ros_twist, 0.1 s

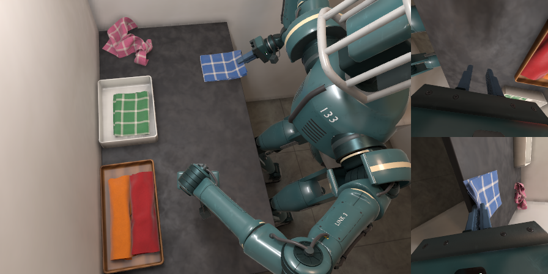R 183 -399 31, 79 3 -62, 62 -1 79, 4. L 426 104 143, -17 -26 -95, 98 -16 -13, 31. Camera 511 372 1063, -12 -40 -91, -99 15 6

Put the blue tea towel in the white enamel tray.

right_twist: {linear: {x: 0.009, y: -0.006, z: 0.009}, angular: {x: 0.05, y: 0.50, z: 0.00}}
right_gripper: {position: 0.000}
left_twist: {linear: {x: 0.000, y: 0.000, z: 0.000}, angular: {x: 0.00, y: 0.00, z: 0.00}}
left_gripper: {position: 0.031}
